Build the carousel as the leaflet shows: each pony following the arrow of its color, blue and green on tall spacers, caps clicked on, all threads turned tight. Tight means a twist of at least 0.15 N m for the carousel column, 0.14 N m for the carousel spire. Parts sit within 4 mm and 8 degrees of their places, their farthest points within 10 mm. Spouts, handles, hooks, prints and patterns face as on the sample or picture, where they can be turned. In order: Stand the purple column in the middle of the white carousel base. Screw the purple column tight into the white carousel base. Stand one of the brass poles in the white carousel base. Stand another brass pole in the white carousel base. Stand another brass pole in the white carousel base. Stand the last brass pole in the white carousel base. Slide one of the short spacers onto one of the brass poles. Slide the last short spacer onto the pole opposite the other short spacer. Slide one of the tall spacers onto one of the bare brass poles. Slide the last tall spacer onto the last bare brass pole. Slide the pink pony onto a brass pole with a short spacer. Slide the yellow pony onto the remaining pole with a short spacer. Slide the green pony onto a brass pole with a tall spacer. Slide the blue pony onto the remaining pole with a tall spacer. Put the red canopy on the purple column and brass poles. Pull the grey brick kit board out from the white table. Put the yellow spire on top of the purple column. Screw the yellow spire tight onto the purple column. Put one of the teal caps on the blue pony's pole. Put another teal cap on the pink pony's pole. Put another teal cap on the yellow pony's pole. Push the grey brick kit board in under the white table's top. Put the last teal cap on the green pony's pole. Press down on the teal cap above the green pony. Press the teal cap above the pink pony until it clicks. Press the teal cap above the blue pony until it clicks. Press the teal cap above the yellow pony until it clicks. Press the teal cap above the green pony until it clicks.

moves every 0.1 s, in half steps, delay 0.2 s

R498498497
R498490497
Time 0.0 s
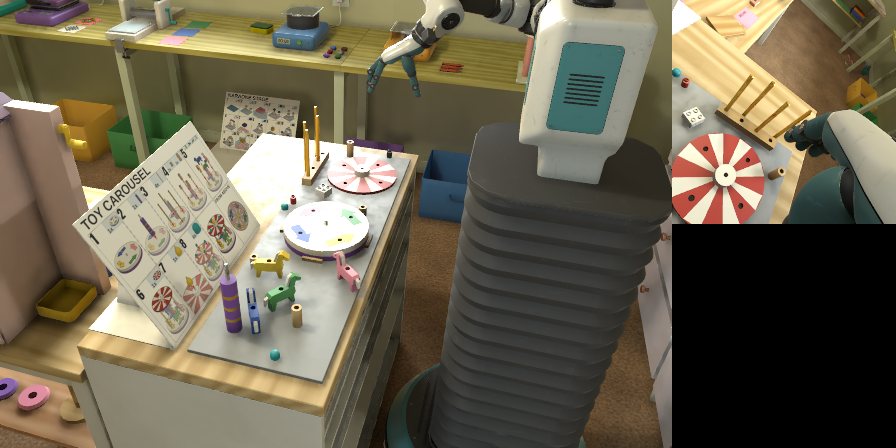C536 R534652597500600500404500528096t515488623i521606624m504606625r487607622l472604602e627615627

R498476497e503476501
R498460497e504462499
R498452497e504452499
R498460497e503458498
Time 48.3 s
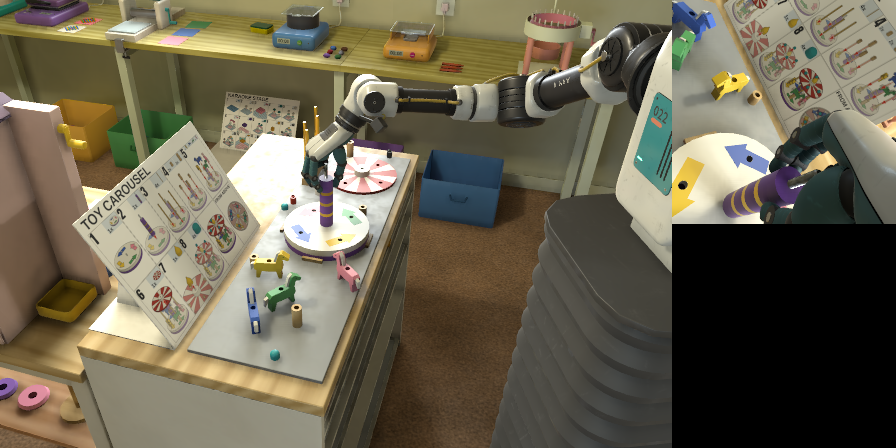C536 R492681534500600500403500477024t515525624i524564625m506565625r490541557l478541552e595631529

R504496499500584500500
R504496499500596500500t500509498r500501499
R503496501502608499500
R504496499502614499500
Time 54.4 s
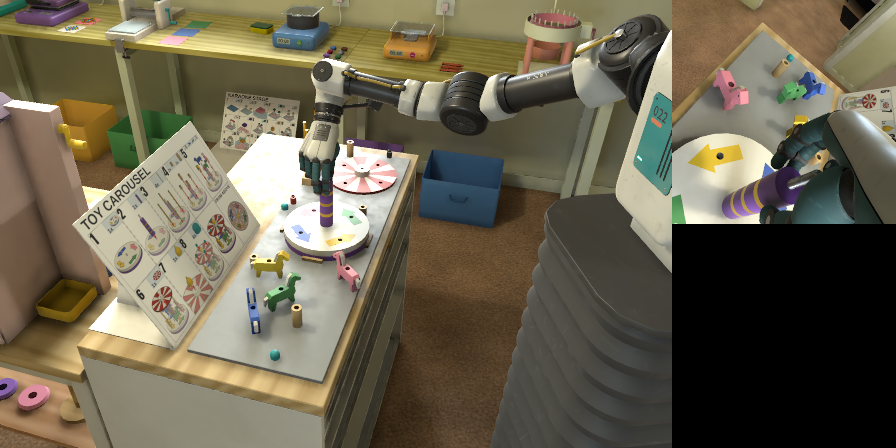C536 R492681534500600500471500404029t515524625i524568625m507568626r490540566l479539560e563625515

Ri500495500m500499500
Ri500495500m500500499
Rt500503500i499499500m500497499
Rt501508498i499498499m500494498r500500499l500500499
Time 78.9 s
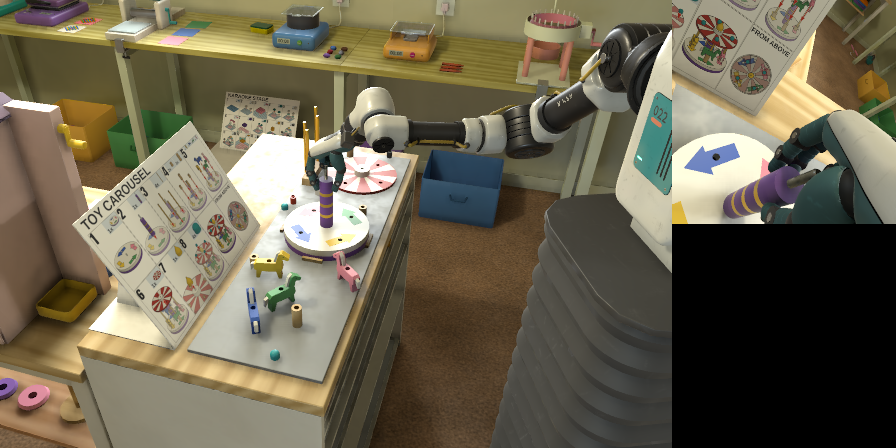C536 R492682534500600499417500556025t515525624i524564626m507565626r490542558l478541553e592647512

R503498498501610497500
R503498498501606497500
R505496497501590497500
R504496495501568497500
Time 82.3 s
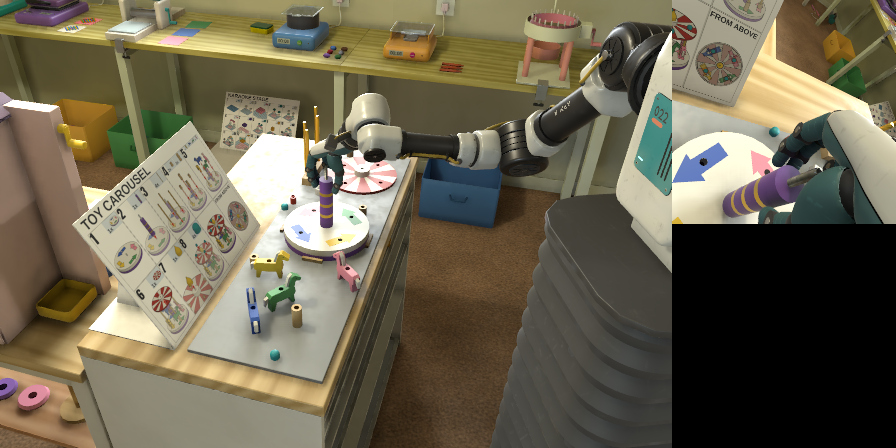C536 R493682534500600500422500563036t515521624i524573625m507572625r490540566l479539560e592647512

hold
hold
R501496497t500505500i500495500m500495500
R499496496500504500500
R499496496500526500500t500505500m500495500
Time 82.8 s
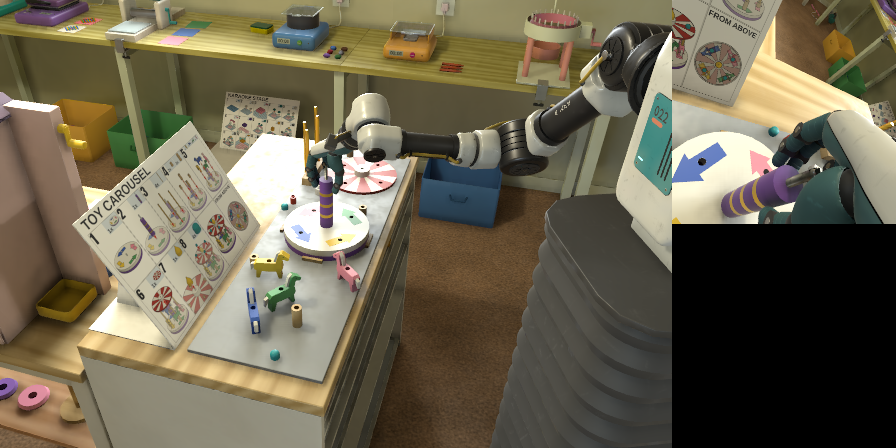C536 R493682534500600500422500563034t515522624i524572625m507572625r490540566l479539560e592647512

R501496497500554500500t500499500i500495500m500495500
R501496497500584500500t500499500m500495500
R501496497500600500500i500495500m500495500
R501498497502594499500t501505499i500499499m500499499
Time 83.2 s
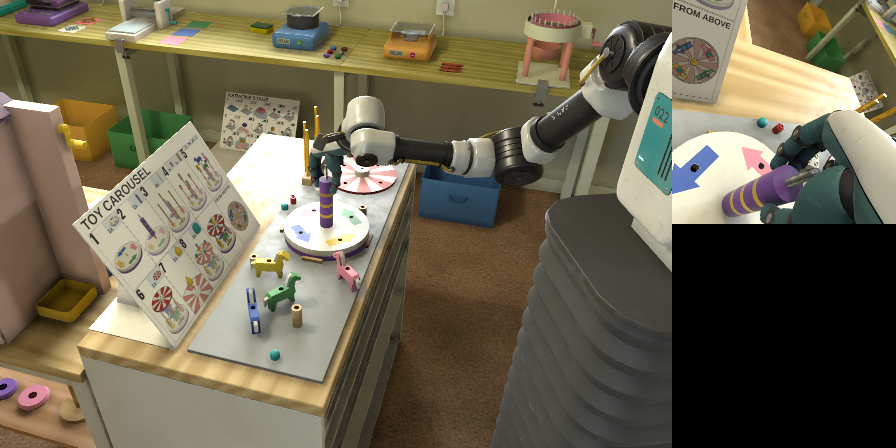C536 R493682534500600500448500586027t515524625i524566625m507565626r490540566l479539560e584651503

R502498496502574499500t501510498i499498499m499497498r500501498l500500498
R502496496502542499500r500500497l501500497
R503496498500518500500i499497500m500495499
R504496499500504500500t501506499m500495498r500500497l501501497
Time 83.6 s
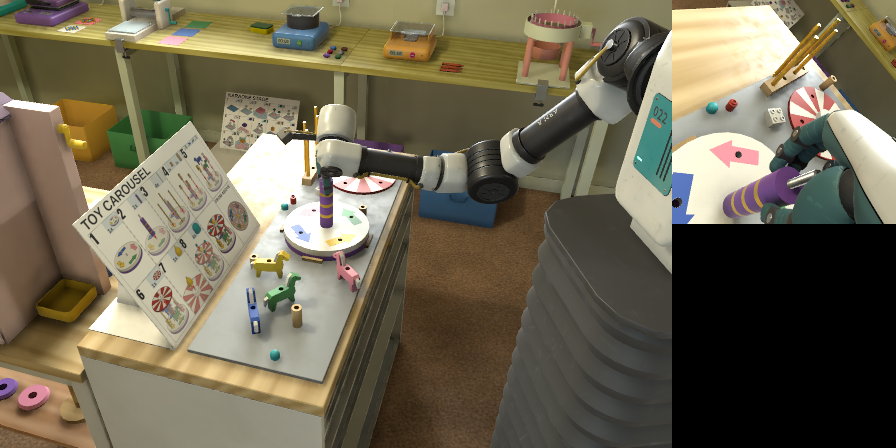C536 R492682534500600500498500600025t515526624i523566625m506566625r490540564l479539558e571650492

Ri500496499r500500497
Rt500507499l500500498
Rt500514497i499494498m500493498r500501498l500501498
R502496496500502500500t501522494i499491497m500490496r500501498
R503496498500512500500t501522493i499490497m499489496r500501498l500501498
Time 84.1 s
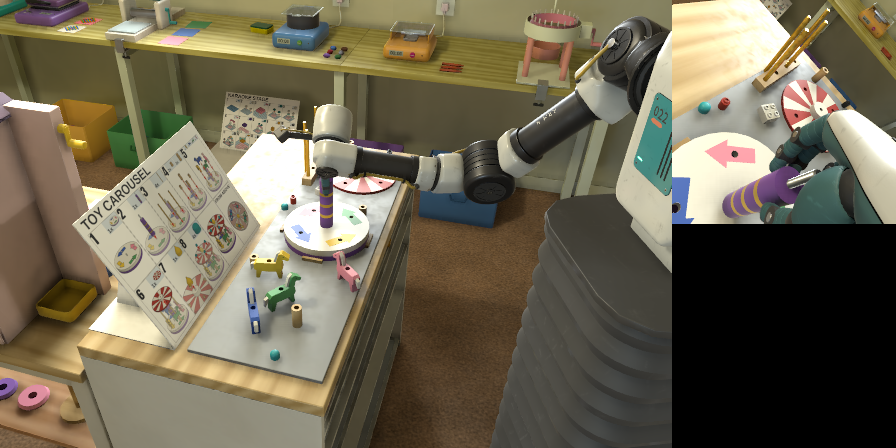C536 R493682534500600500500500600025t515525624i524565625m506565625r490540561l479540555e571649492

R503498498500522500500t501522493m499488495r500501498l500501498
R503500498500524500500i498490497r500501498
R503500498500522500500r500501498l500501498
R503500498500522500500t502524492i498488496m500487495
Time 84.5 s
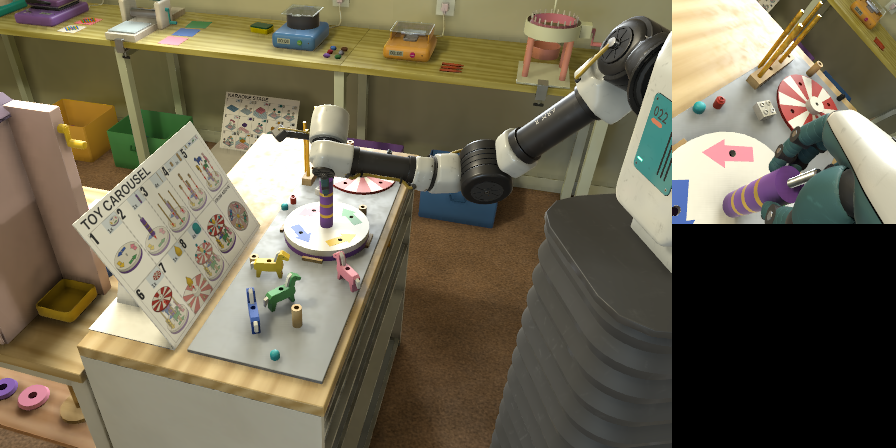C536 R493682534500600500510500599023t515527624i524565625m506565625r490541558l478541552e567648490

R503502498500522500500t502527490i498486495m500485494r499501499
R503502498500524500500t503530489i498485495m499484493
R503502498500526500500
R503504498500518500500
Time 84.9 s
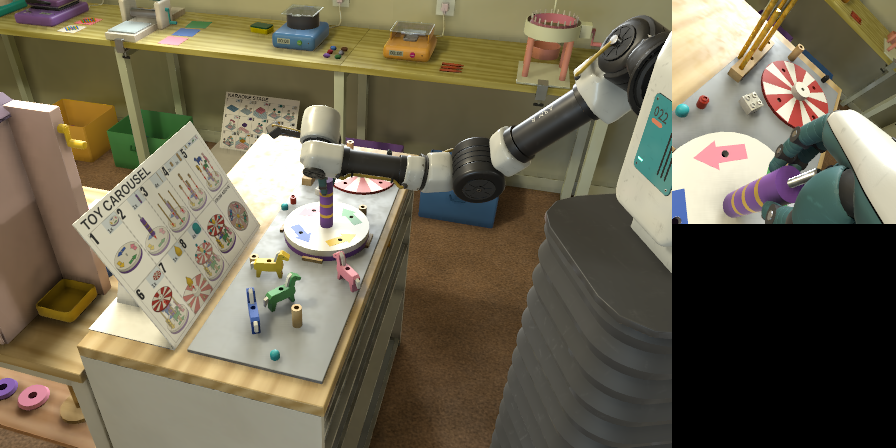C536 R493682534500600500526500597022t514527624i524564625m507565625r490542556l478542551e563645488

hold
hold
R503502498499508498500
R503502498499514498500
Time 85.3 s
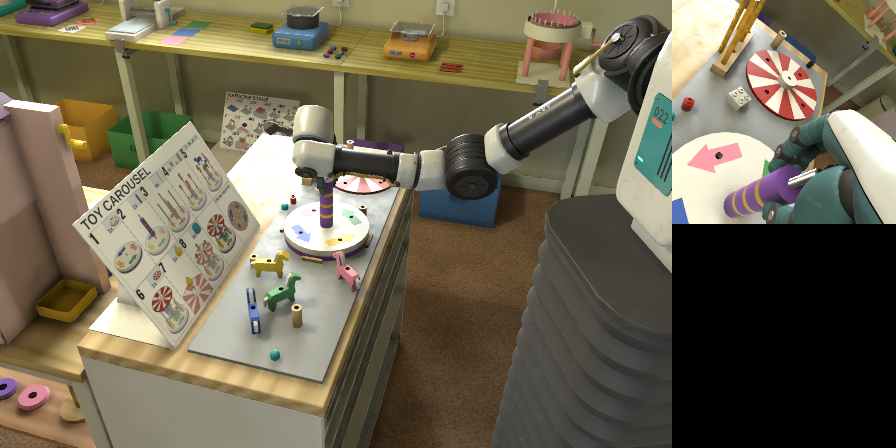C536 R493682534499600500536500593022t514527624i525564625m506565625r489543556l478542551e561644488

R503502498500518500500
R505502497500518500500
hold
hold
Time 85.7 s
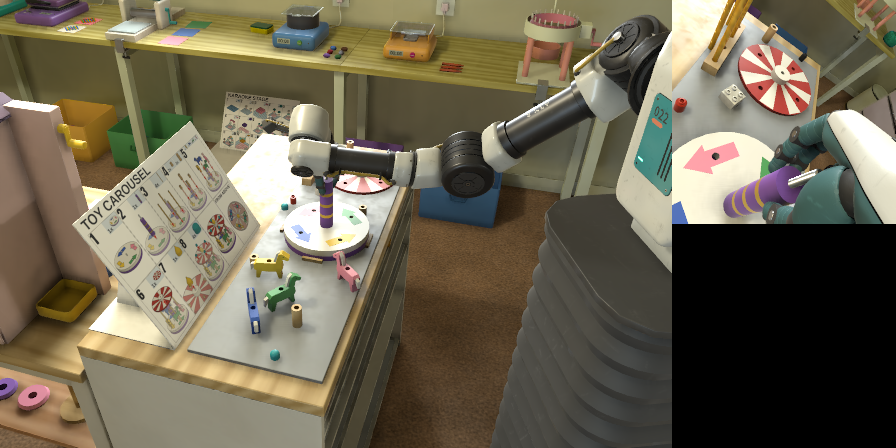C536 R493682534500600500545500589022t513527624i525563625m506565625r489543556l478542551e558642487

hold
R505502497500510500500
R505502497500516500500
R503502498499520498500
